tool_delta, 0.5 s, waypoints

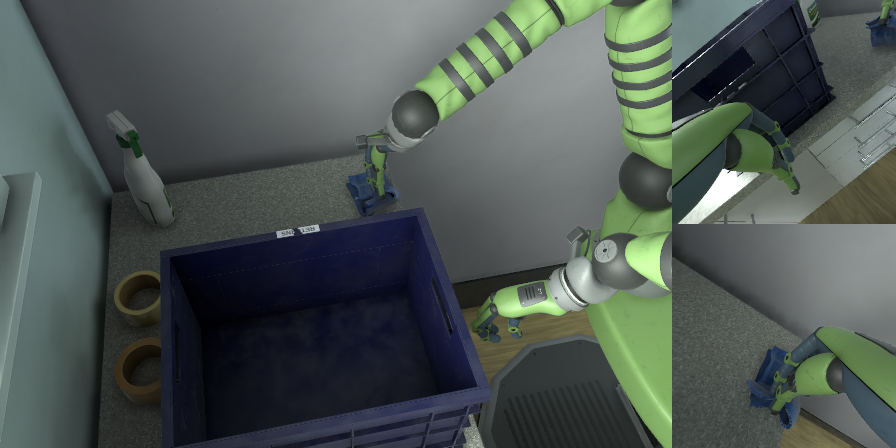R 64 886 786, -3 98 -19, -27 18 95, 3, tips 14 27 147, 23 43 144, 6 47 143. L 263 891 464, 0 100 0, 100 0 1, 21, tips 15 -23 147, 23 -59 144, 6 -59 143. Camera 1885, -2 79 62, 100 3 0

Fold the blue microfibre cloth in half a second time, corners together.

R497578511518492503497t502513500i498492496m500497499 L501500500500500500499t500500500i500500500m500500500
